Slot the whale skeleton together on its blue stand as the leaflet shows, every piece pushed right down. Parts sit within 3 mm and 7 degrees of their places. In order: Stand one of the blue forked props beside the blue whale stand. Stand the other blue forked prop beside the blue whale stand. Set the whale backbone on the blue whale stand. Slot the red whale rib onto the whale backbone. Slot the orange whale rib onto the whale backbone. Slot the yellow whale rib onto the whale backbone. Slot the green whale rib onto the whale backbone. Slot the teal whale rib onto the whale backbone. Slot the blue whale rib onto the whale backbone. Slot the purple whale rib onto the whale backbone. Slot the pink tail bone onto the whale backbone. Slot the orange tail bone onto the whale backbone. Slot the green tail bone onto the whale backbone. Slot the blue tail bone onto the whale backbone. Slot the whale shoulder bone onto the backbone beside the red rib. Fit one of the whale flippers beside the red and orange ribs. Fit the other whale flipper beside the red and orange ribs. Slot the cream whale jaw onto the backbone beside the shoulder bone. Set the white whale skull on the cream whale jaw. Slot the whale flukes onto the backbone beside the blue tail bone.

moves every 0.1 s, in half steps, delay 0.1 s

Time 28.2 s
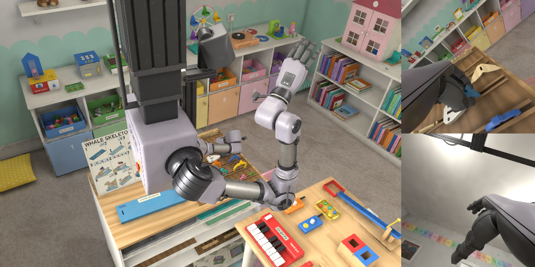C539 R582616488563496578499400496096t515488623i526605624m505606625r484606622l460602603e571719436 L542829611501600500545499411015t515468624i522438625m505439626r489460566l473462560e490755542

Lt500496500i499505500m500505500
Lt500496500i499505500m500505500
Lt500496500i499506500m500506500
Lt500495500i499506500m500506500
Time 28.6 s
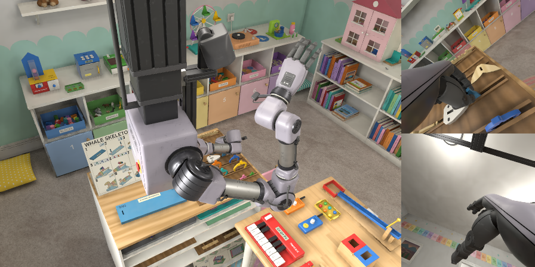C539 R582616488563496578499400496096t515488623i526605624m505606625r484606622l460602603e571719436 L542829611501600500545499411005t515464625i521444626m505445626r489460566l473462560e490755542

Lt500494498i500503498m500503498l500500499
L500500500t501487495i500505497m500504496r500500497l500500497
L499488498t502481492i500507496m500506495
L499472498t502483493r500500497
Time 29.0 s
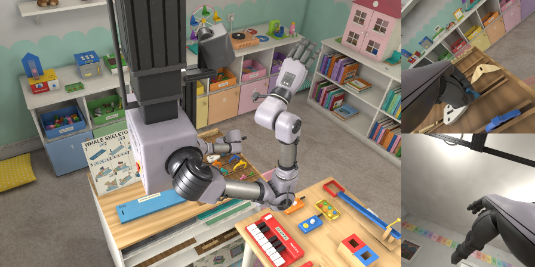C539 R582616488563496578499400496096t515488623i526605624m505606625r484606622l460602603e571719436 L542828611501600500545499411002t515462624i521445625m505446625r489460564l473462558e490755542

L499454498t502484494i499510496m500509496r500500497l500500498
L496438495498504501500l500500498
L486426482493516504500t502485495r500500497l500500498
L475418468487526506500r500499497l500500498
